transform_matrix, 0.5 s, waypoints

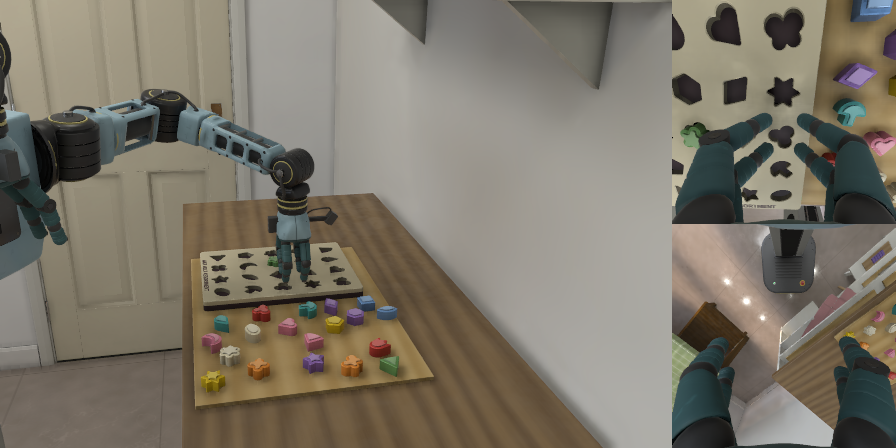R 283 -37 1220, 0 0 -100, 0 100 0, 112, tips 19 -66 131, 19 66 131, -19 66 131, -19 -66 131. L 312 543 963, -1 1 -100, 68 -73 -1, 25, tips 19 21 131, 19 -20 131, -19 -20 131, -19 19 131. Base. Camera 943 -433 1513, -45 82 -36, 88 48 2
right matrix: -1.000 0.000 -0.002 0.283 0.000 1.000 -0.002 -0.037 0.002 -0.002 -1.000 1.220; gripper: 0.112; thumb: 0.019 -0.066 0.131; index: 0.019 0.066 0.131; middle: -0.019 0.066 0.131; ring: -0.019 -0.066 0.131
left matrix: 0.734 0.679 -0.007 0.312 0.679 -0.734 0.008 0.543 0.001 -0.011 -1.000 0.963; gripper: 0.025; thumb: 0.019 0.021 0.131; index: 0.019 -0.020 0.131; middle: -0.019 -0.020 0.131; ring: -0.019 0.019 0.131
base: 0.000 0.000 0.000

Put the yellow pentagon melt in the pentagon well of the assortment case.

right matrix: -1.000 0.000 -0.001 0.283 0.000 1.000 -0.001 -0.037 0.001 -0.001 -1.000 1.220
left matrix: 0.734 0.679 0.002 0.449 0.679 -0.734 0.002 0.465 0.003 0.000 -1.000 0.953; thumb: 0.019 0.021 0.132; index: 0.019 -0.021 0.131; middle: -0.019 -0.021 0.131; ring: -0.019 0.021 0.131
